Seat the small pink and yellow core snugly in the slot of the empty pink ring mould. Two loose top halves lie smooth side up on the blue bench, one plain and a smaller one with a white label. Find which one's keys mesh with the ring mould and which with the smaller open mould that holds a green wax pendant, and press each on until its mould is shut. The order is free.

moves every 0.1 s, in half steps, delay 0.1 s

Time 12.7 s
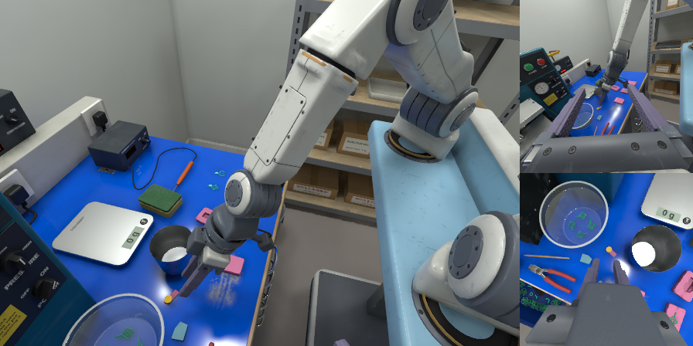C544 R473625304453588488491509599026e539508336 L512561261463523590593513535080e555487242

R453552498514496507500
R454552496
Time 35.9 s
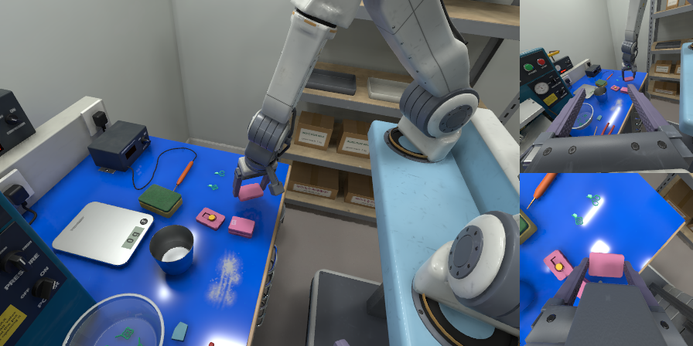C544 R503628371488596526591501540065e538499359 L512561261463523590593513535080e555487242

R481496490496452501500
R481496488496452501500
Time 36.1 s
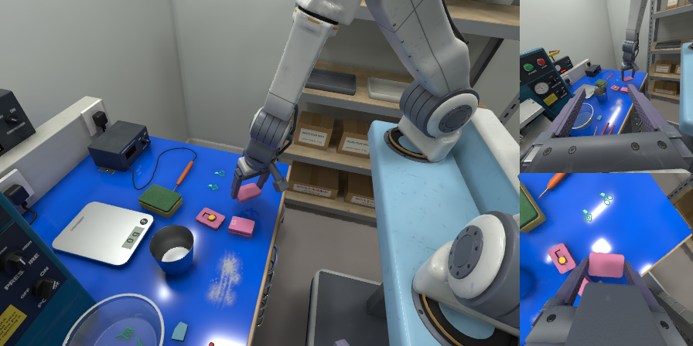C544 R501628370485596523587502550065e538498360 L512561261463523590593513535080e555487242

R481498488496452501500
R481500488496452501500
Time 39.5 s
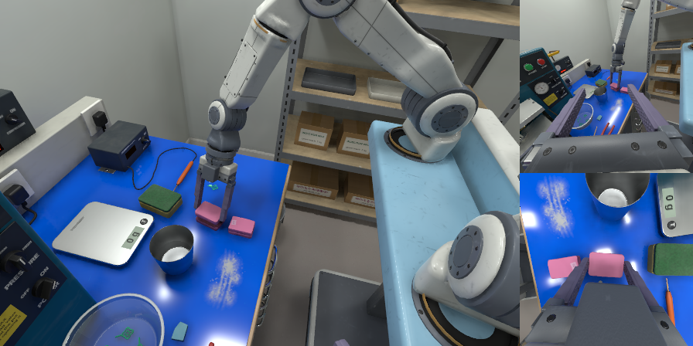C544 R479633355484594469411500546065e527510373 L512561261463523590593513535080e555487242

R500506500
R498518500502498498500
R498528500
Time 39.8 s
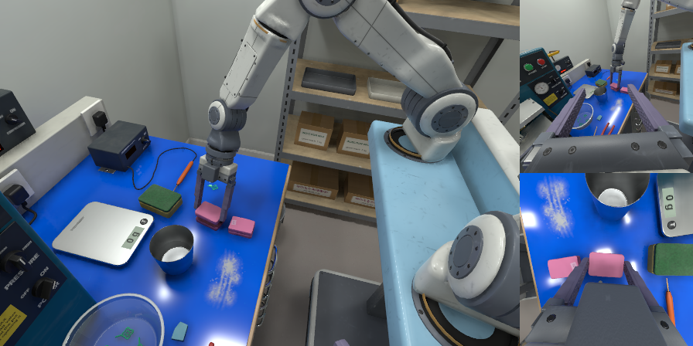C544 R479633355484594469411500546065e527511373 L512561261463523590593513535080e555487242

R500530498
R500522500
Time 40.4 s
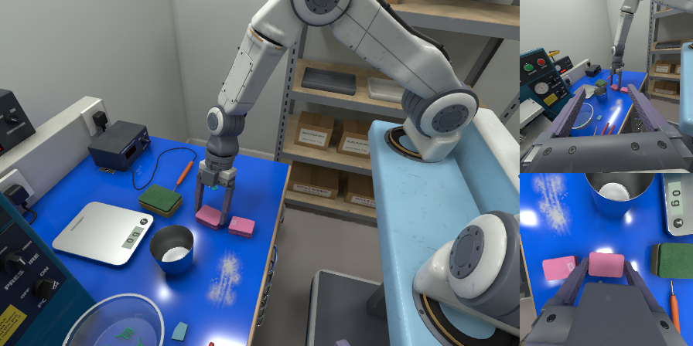C544 R479637355485594469411500545065e525513373 L512561261463523590593513535080e554487242

R500494500
R500492500
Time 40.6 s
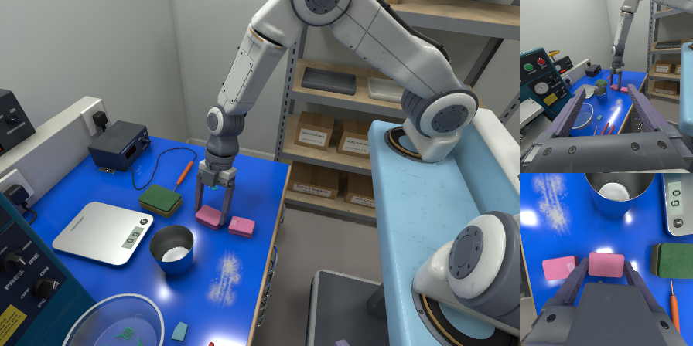C544 R479637355485594469411500545065e525513373 L512561261463523590593513535080e554487242

hold
hold
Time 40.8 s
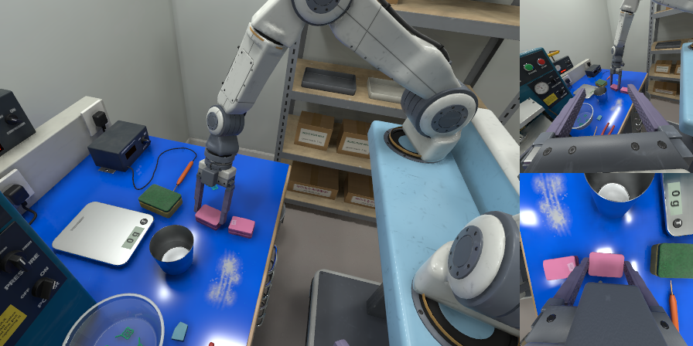C544 R479636355485594470411500545065e525513373 L512561261463523590593513535080e555487242

hold
R500504500
R500508500
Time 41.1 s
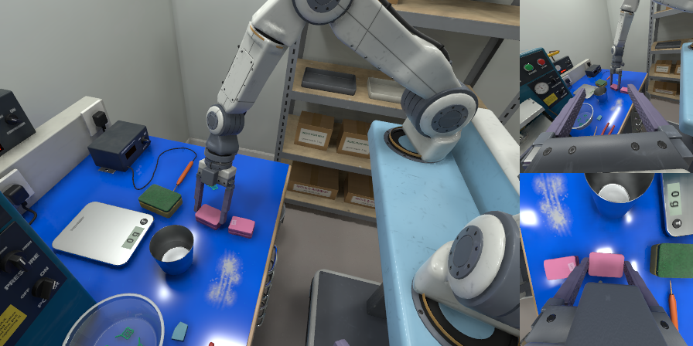C544 R479636354485594470411500545065e526513373 L512561261463523590593513535080e555487242

hold
hold
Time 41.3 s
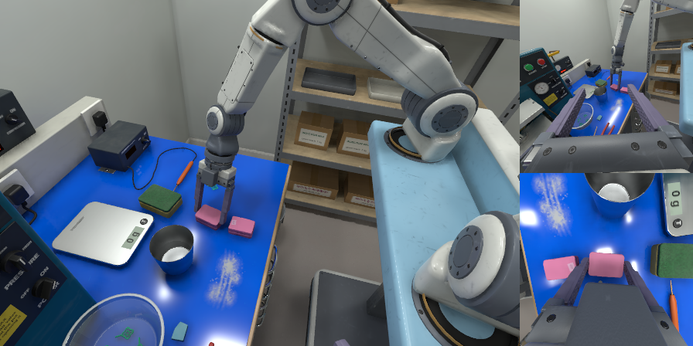C544 R479636354485594470411500545065e525513373 L512561261463523590593513535080e555487242

hold
R500502500500500500510
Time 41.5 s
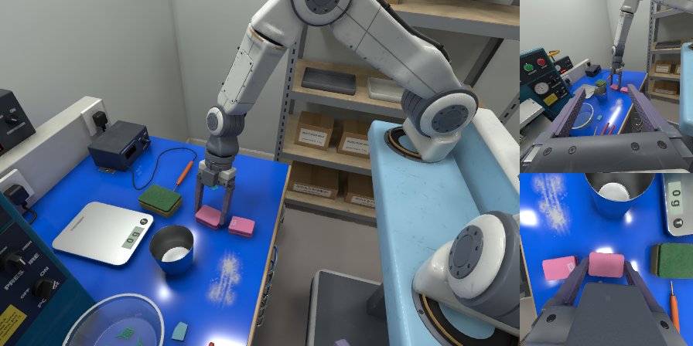C544 R479637354485594470411500545065e525513373 L512561261463523590593513535080e555487242

R500502500500500500508
hold
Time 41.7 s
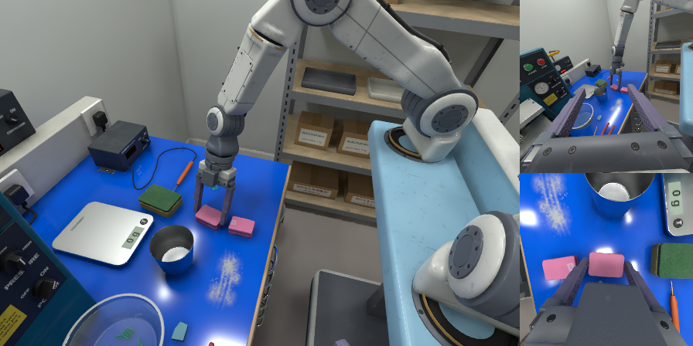C544 R479637354485594470411500545075e525513373 L512561261463523590593513535080e555487242

hold
hold
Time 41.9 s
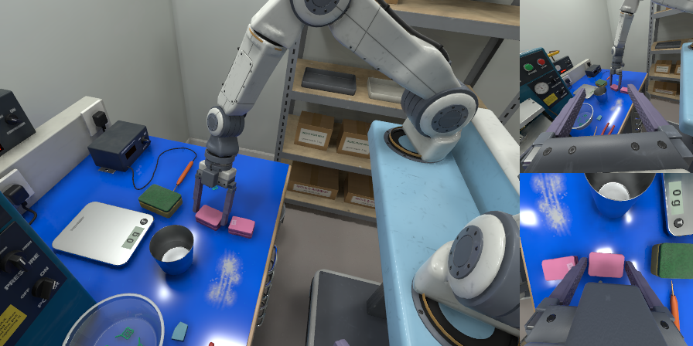C544 R479637354485594470411500545073e525514373 L512561261463523590593513535080e555487242

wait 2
R508468509
R518438519
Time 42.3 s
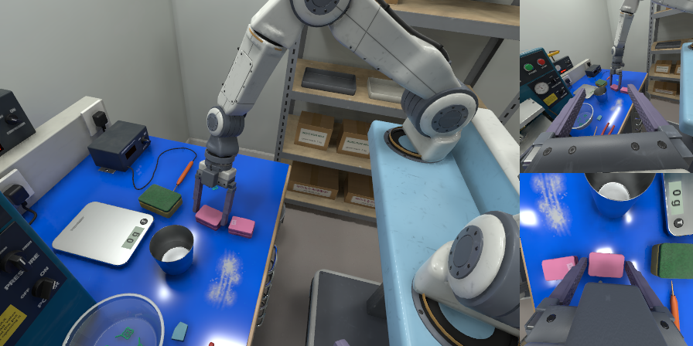C544 R479637354485594470411500545073e525514373 L512561261463523590593513535080e555487242

R540412534
R563410544
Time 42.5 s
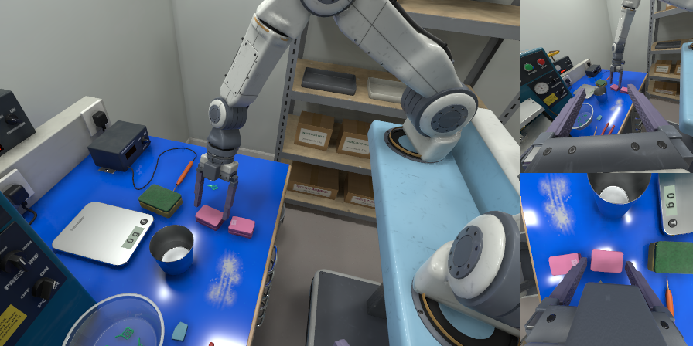C544 R480631356485594470411500545073e527510374 L512561261463523590593513535080e554487242

R571422546
R568440541
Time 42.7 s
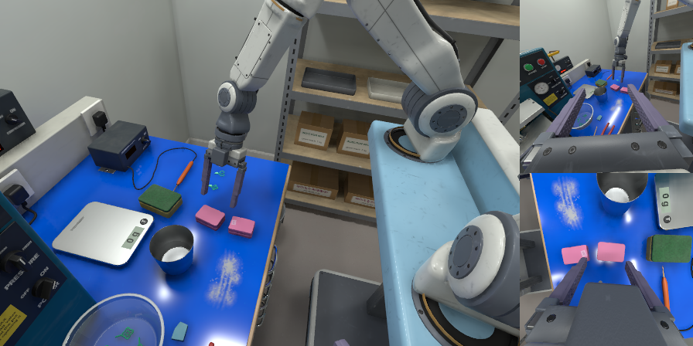C544 R486623360484594470411500545073e533503376 L512561261463523590593513535080e554487242

R547464527
hold
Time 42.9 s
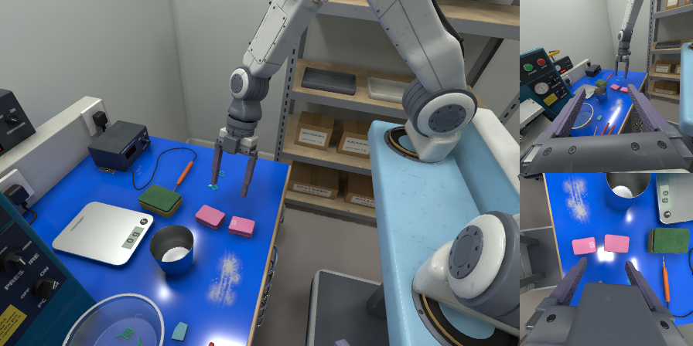C544 R491618364484594470411500545073e539497378 L512561261463523590593513535080e554487242

hold
hold
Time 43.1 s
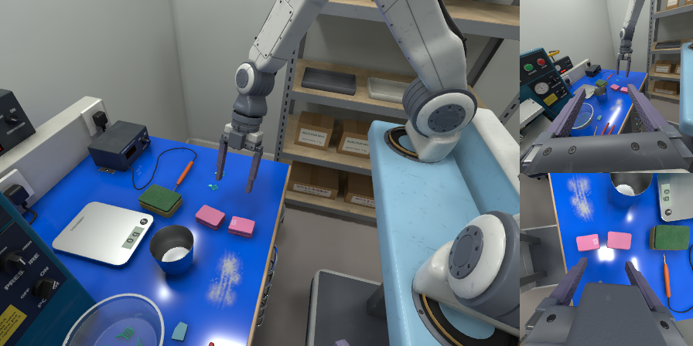C544 R493617365485594470411500545073e542495378 L512561261463523590593513535080e554487242

hold
hold
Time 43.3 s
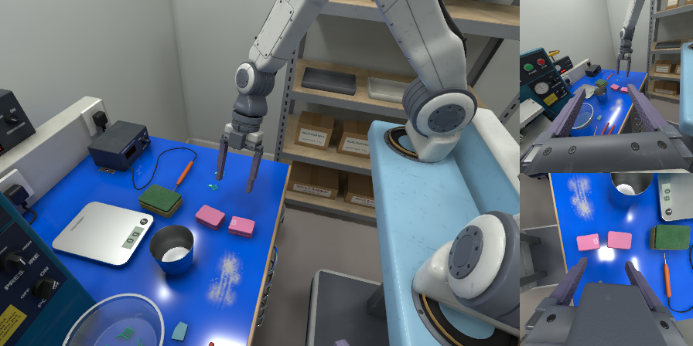C544 R493617365485594470411500545073e542495378 L512561261463523590593513535080e555487242

hold
hold
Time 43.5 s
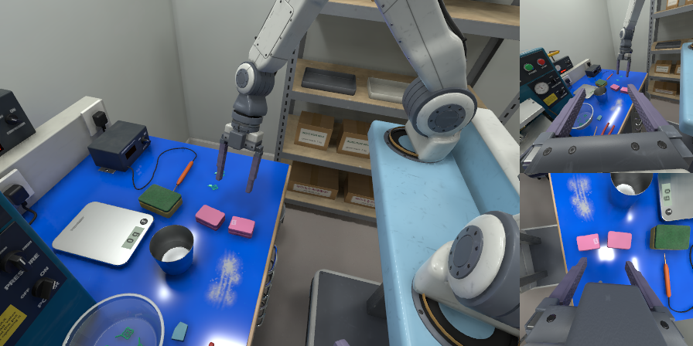C544 R493617365485594470411500545073e542495378 L512561261463523590593513535080e555487242

hold
hold
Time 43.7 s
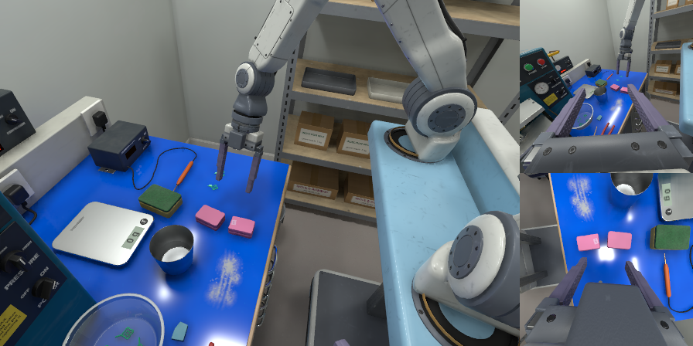C544 R493617365485594470411500545073e542495378 L512561261463523590593513535080e555487242

hold
hold
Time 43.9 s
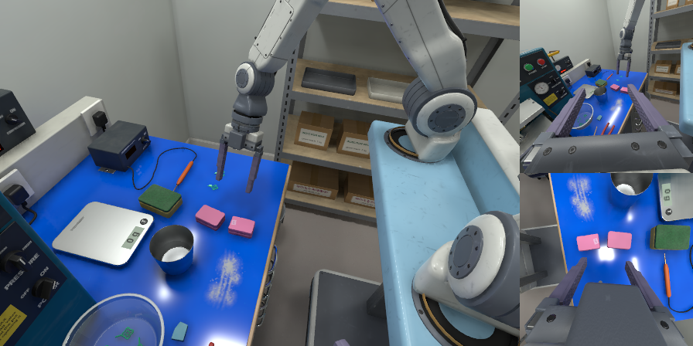C544 R493617365485594470411500545073e542495378 L512561261463523590593513535080e555487242

done
